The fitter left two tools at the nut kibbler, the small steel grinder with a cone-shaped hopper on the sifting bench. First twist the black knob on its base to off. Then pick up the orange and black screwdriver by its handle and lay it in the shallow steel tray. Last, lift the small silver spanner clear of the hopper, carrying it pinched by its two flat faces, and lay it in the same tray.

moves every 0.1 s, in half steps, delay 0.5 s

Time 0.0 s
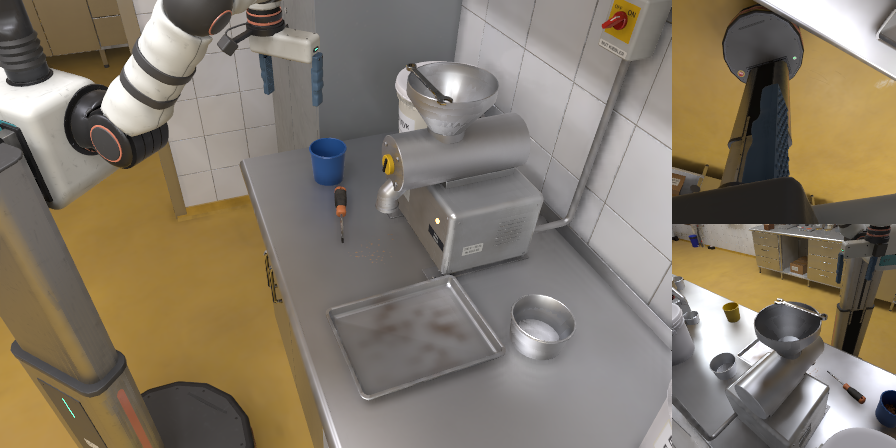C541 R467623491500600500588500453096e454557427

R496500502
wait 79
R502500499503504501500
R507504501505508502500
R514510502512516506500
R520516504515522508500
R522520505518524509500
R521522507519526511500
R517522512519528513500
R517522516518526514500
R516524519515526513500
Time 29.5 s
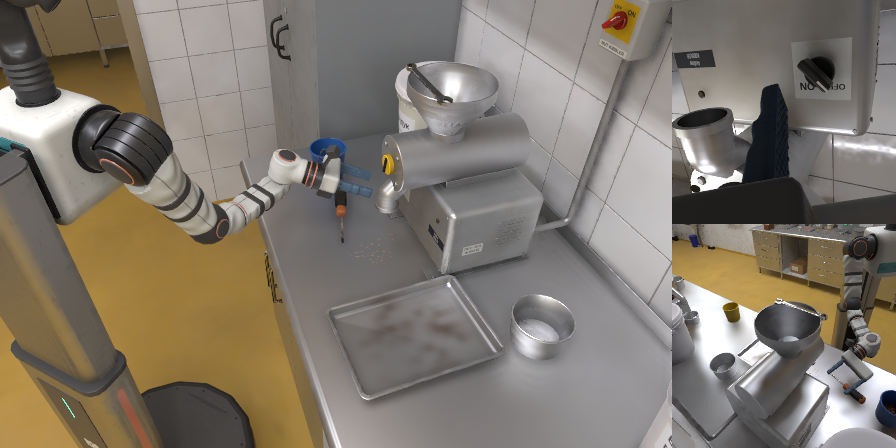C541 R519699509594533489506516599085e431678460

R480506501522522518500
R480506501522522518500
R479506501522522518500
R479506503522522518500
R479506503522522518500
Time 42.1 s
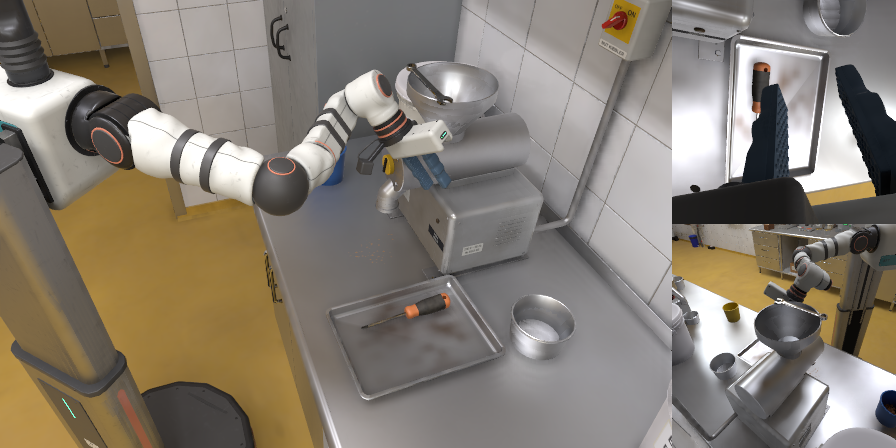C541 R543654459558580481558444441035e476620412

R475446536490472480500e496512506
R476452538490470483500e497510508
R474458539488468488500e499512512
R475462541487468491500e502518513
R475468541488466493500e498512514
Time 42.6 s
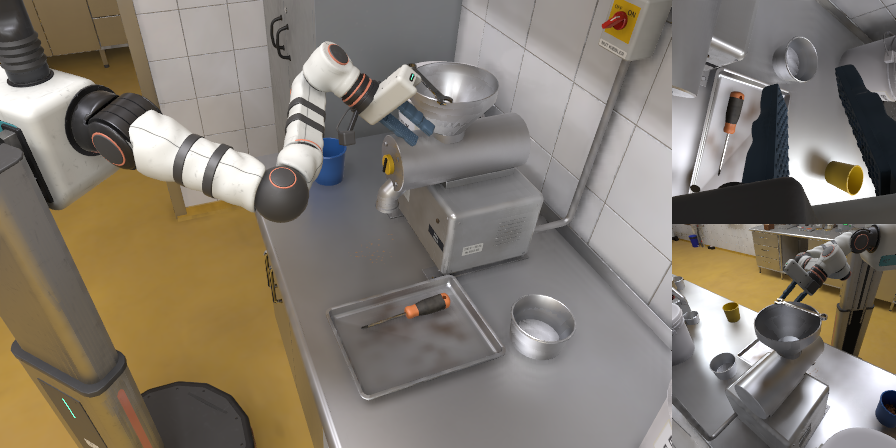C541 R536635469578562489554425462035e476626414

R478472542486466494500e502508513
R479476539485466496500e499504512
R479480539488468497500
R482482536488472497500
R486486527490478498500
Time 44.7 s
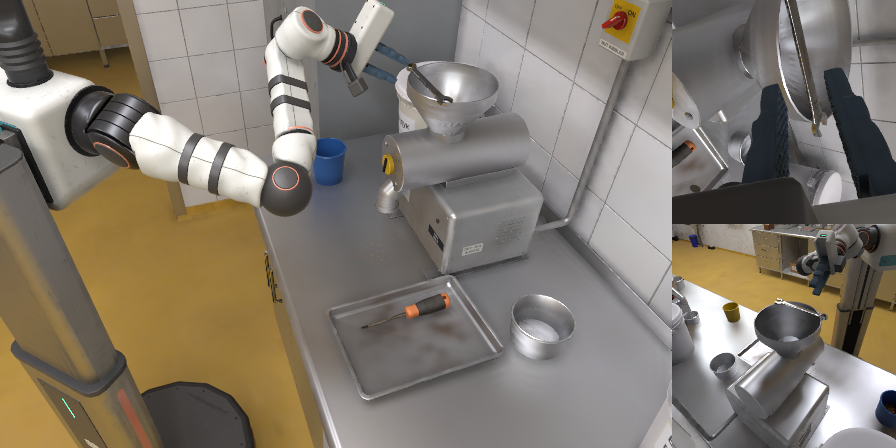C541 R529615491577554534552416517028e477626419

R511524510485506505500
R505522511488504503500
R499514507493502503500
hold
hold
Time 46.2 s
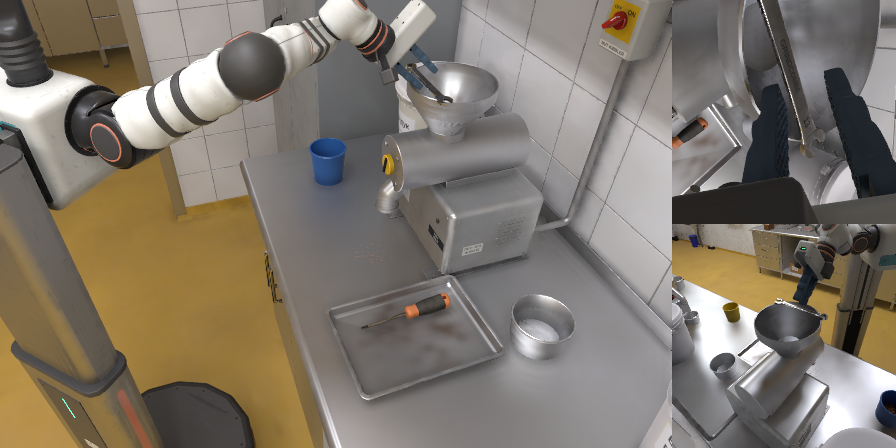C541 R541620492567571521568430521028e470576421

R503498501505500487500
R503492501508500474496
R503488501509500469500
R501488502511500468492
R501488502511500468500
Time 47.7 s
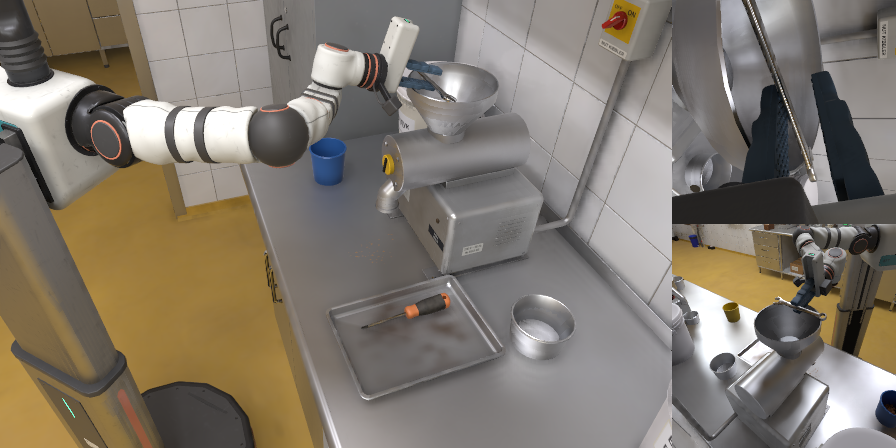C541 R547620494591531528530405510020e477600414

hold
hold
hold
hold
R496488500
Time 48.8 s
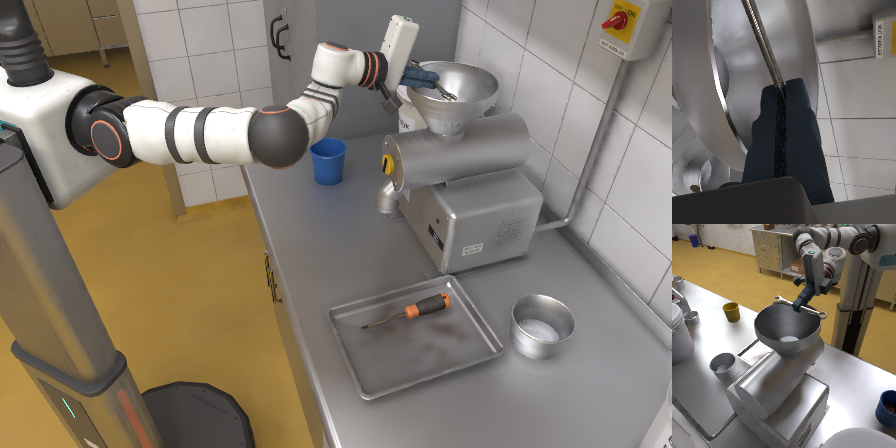C541 R547619494591531528530405509003e477600414

R556488427507534505500
R550498425504536505500
R544506421504536505500
R535514421505536506500
R525524423503534507500
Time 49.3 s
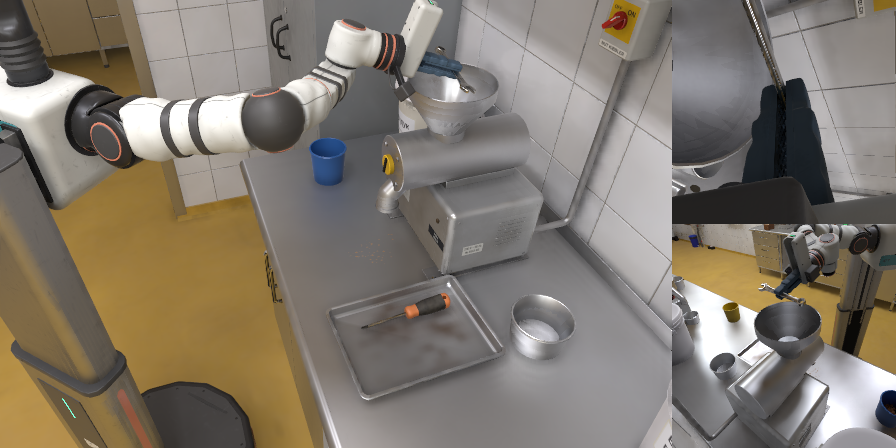C541 R557610483594533512534406499003e476593415

R512534428502534508500
R500542431501534511500
R489548436502534513500
R481554438502536513500
R475558439502536514500
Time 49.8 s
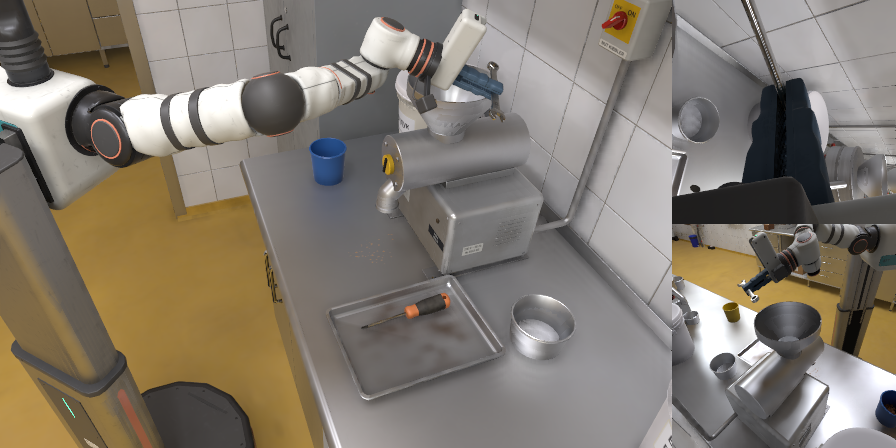C541 R571612462590539484536409481003e476589418

R470562441504534513500
R464564444504534513500
R462566445506534513500
R459566447506534513500
R457566448506534513500
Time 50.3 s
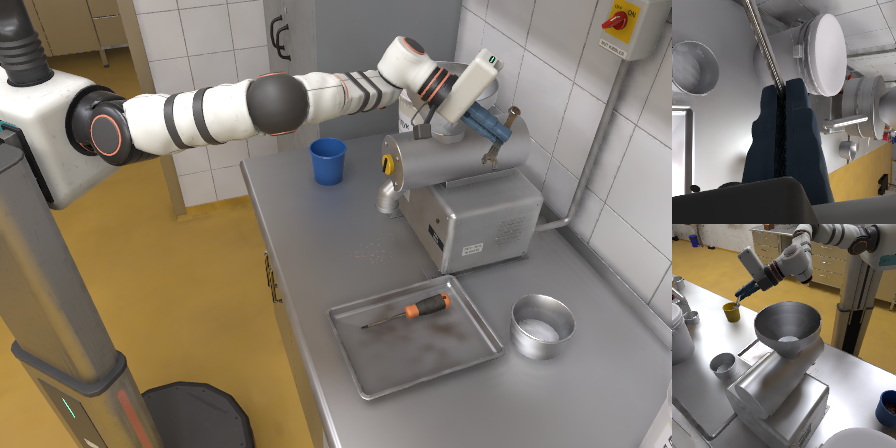C541 R570625443576549458538413467003e477590421

R454566447506534513500
R452566447505534511500
R453564449505532511500
R456558455505530511500
R464542466505524506500
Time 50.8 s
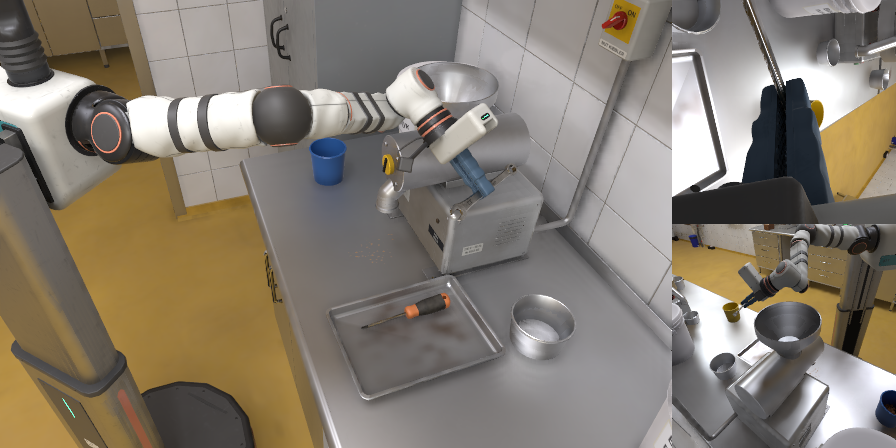C541 R561643429553560440534420450003e478595420

R474524479503516505500
R486510489
R492502497
hold
hold
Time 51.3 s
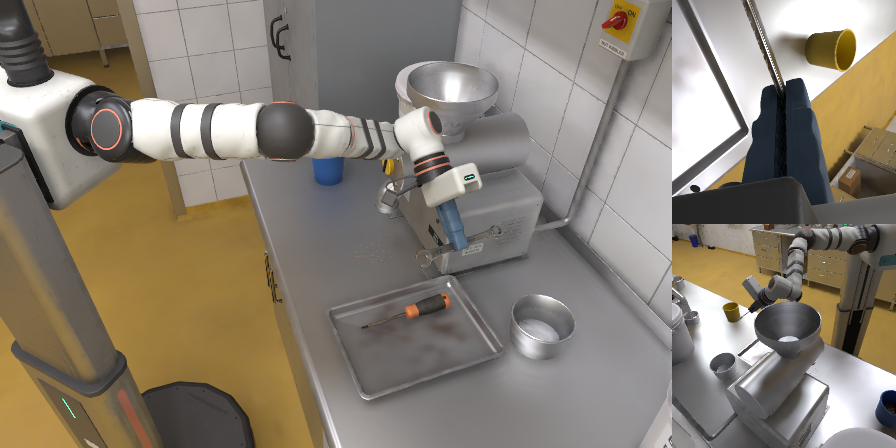C541 R550660415527568432525427436003e479600419

hold
R496502500e500506500
R496512500e500516500
R497524499e501528502
R497534499e501538502
R496542502e502542504
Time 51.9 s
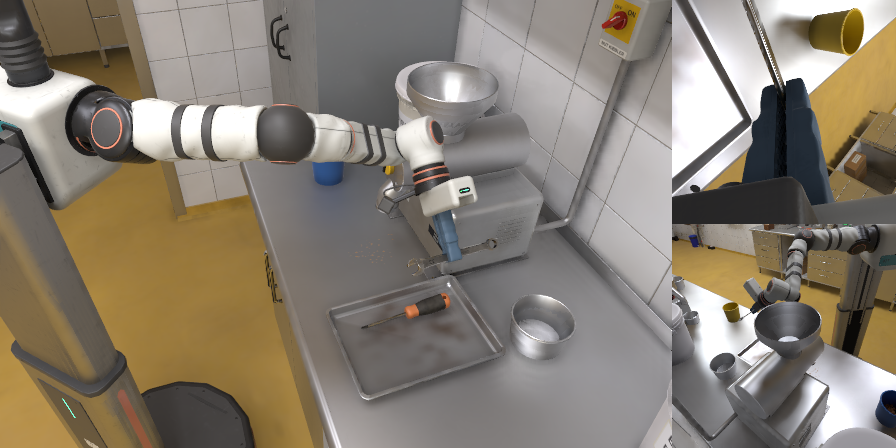C541 R548663413523569431523428435003e479601419

R496552502e502542508
R496552500e502542508
R496542500e501542502
R496540500e501542502
R496542500e501542502
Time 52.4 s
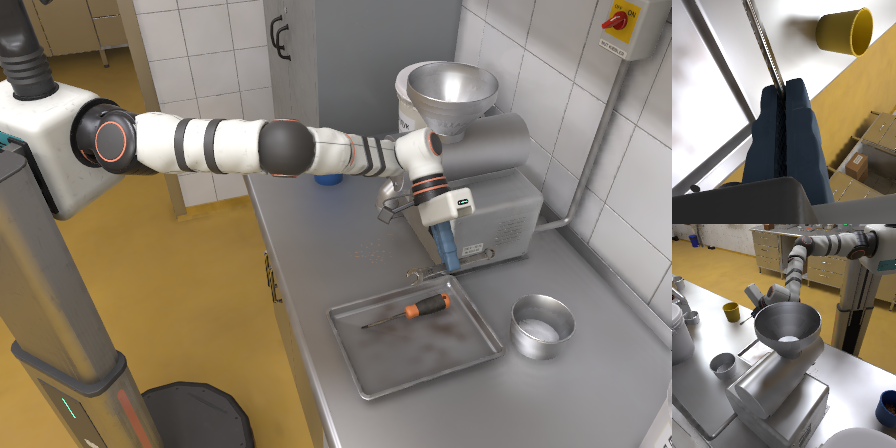C541 R548670413523569432523428435003e479607419

R497540499e501542502
R497540499e501542502
R496538500e500542500
R496538500e500542500
R496540500e501542502
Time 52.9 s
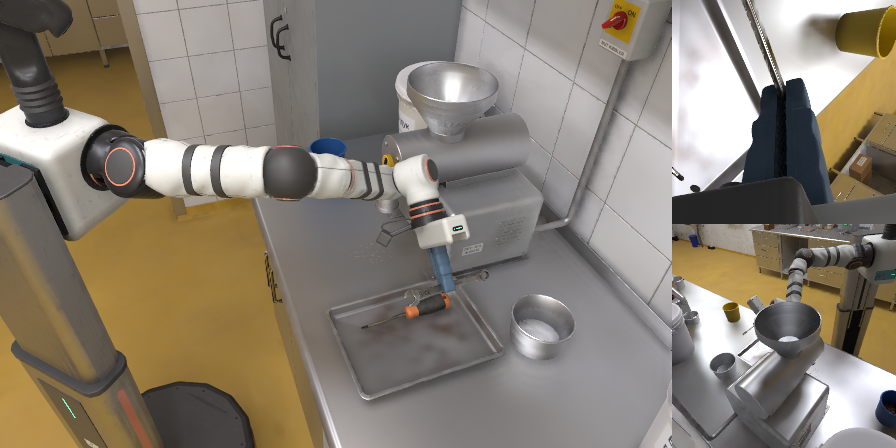C541 R548684413523569431523428435003e479619420

R496538500e501542502
R496538500e500542500
R496540500e501540502
R498538501e501540502
R498536501e500542500
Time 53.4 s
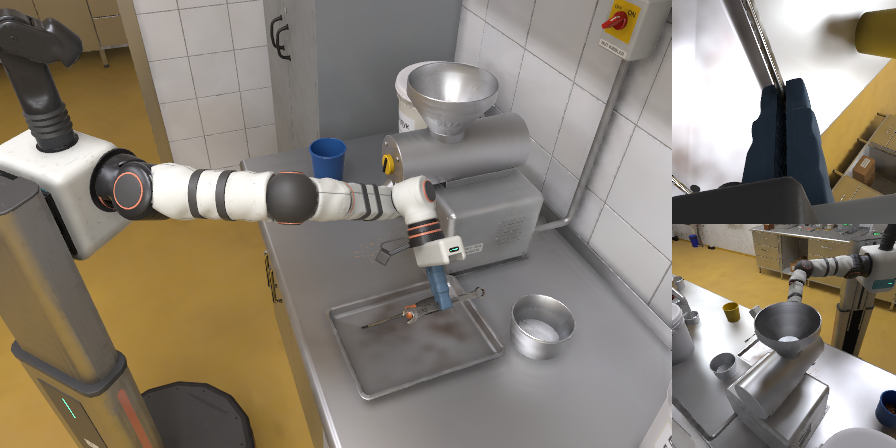C541 R548696413523569432523428435003e479631420

R496530500e499544494
R496522500e499538494
R496512500
hold
hold
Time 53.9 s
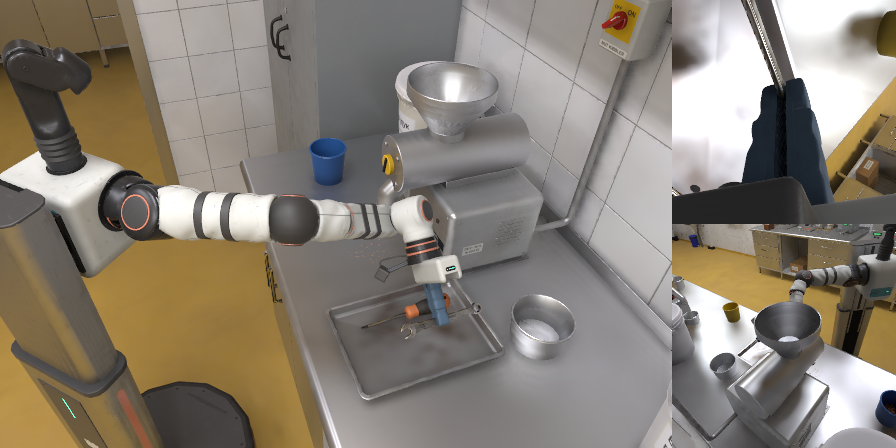C541 R548707413523569432523428435003e479643420

hold
hold
R496512497
R496524497501500497500
R496538497
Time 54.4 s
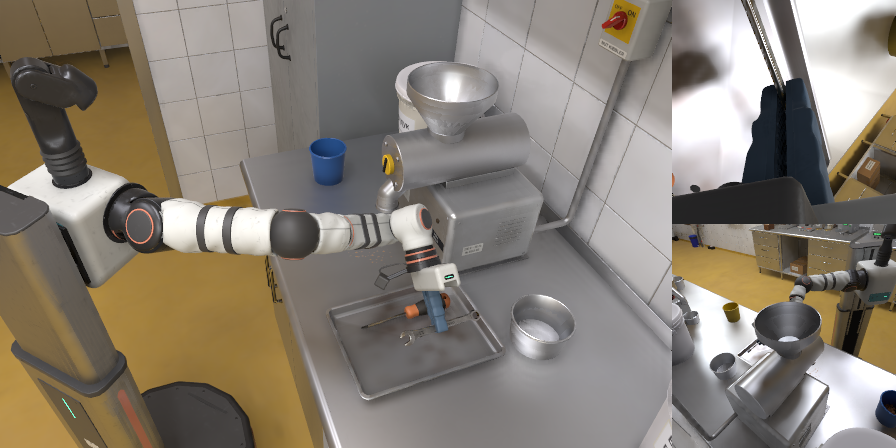C541 R548712413523569431523428435003e479650419

R495548498502500499500
R496536500
R496520502500500500516
hold
R496500500
hold
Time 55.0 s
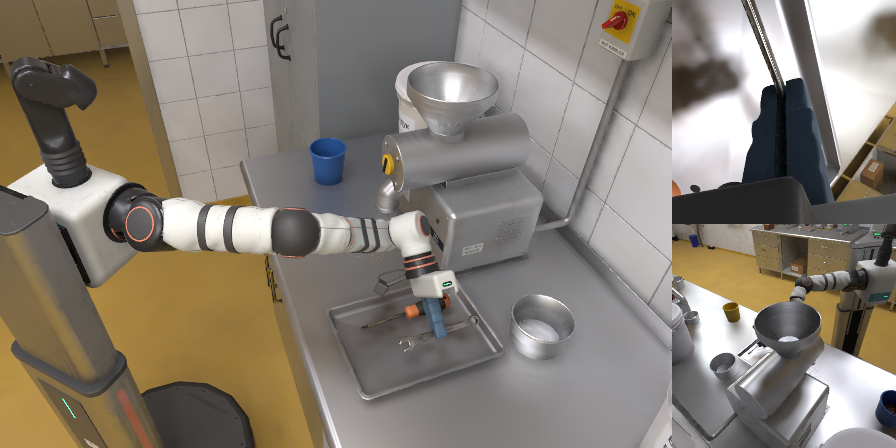C541 R548717413523569432522428435003e479650421

hold
hold
hold
hold
R495494504
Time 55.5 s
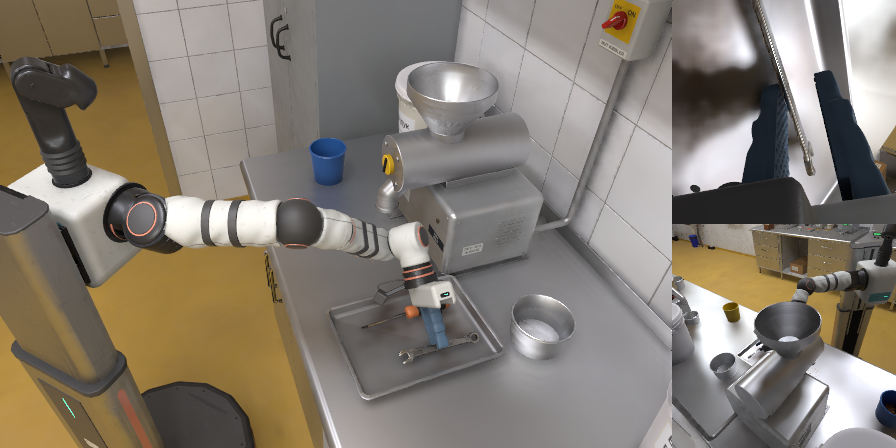C541 R548723413523569432522428434022e480650425

R494488510500500500506
R491474513502504499500
R489460510503508501527
R487444500506518504500
R484430490509526505528
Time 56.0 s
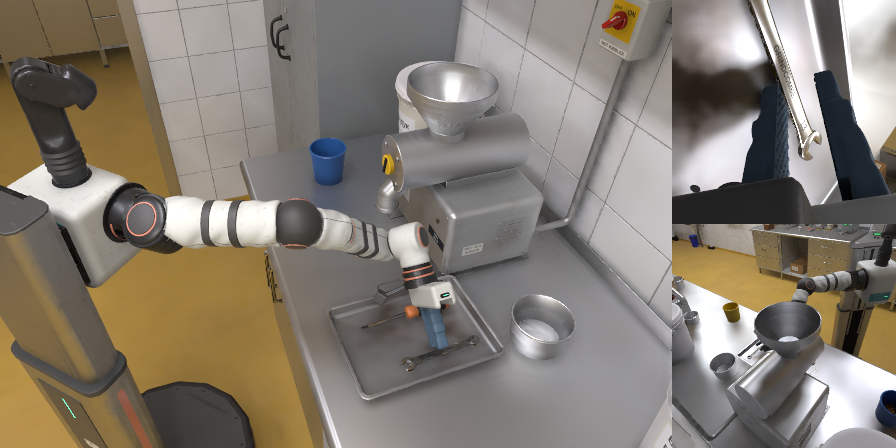C541 R548723413523569432522428434022e480650425

R479426488511528508500
R472428489515526513525
R467432491518524514500
R463442493518522514511
R470458497514516511500
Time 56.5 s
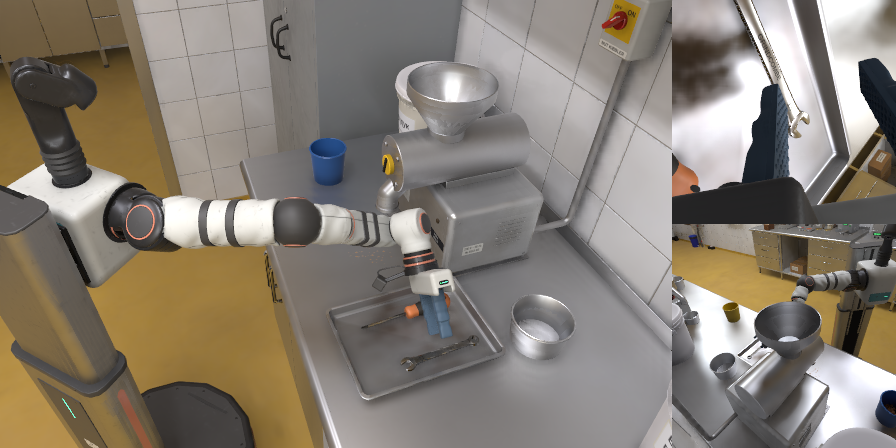C541 R546714415518572432518430431049e479648424

R479474499509508509500
R487486500504504505500
R493496499501502502500
hold
hold
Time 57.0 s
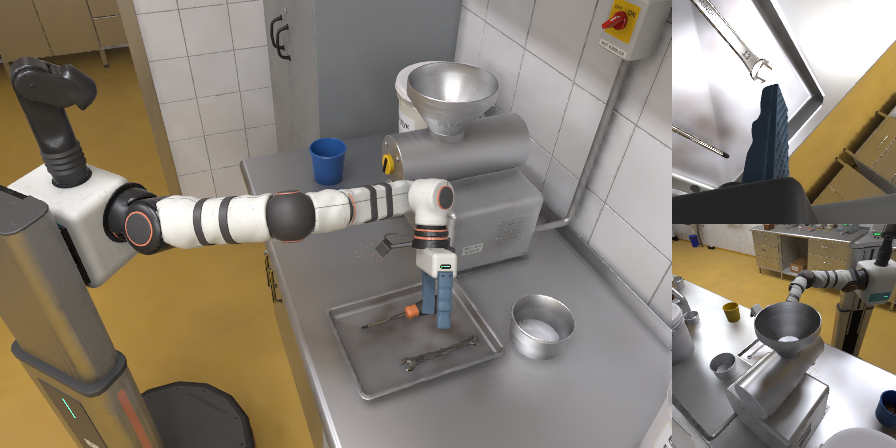C541 R540696413495582443507443418096e478642421

hold
hold
hold
hold
hold
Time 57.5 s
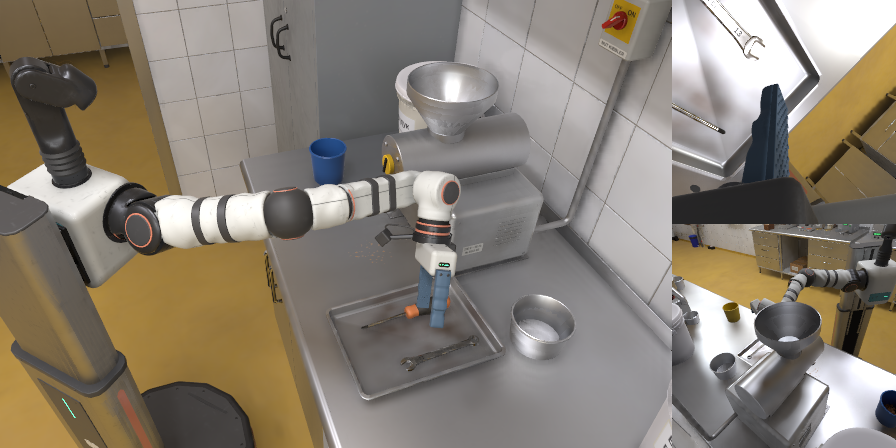C541 R538693413489584447505447415096e477641422

hold
hold
hold
hold
hold
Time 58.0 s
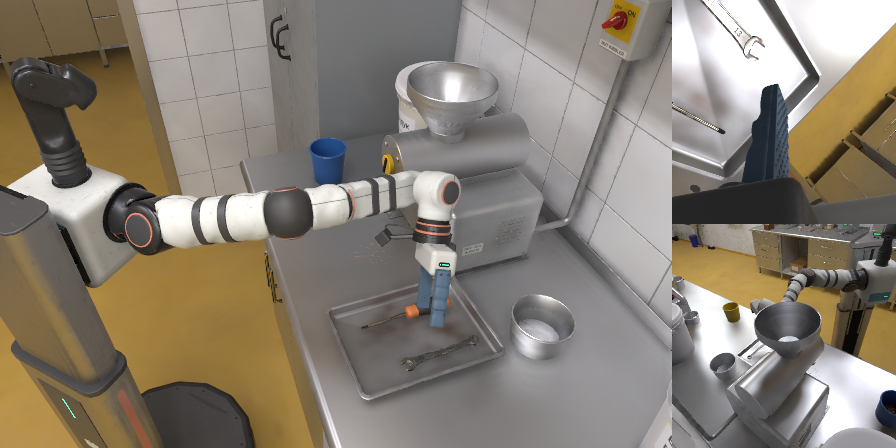C541 R538693413489584447505447415096e477641422

hold
hold
hold
hold
hold
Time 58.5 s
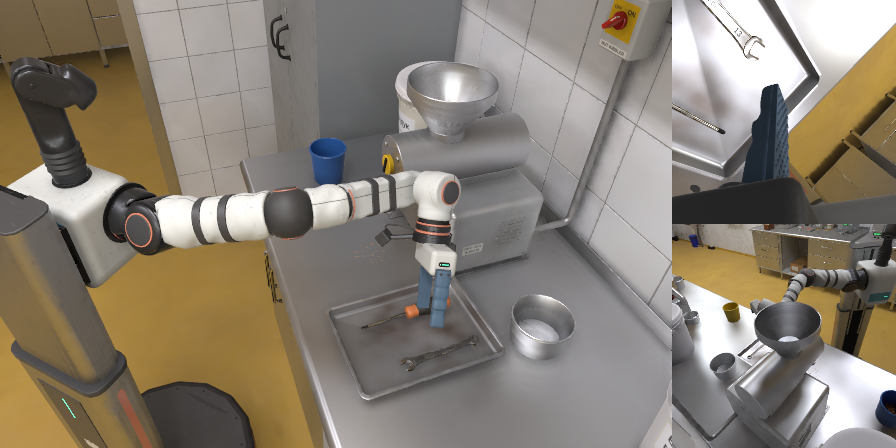C541 R538693413489584447505447415096e477641422

done
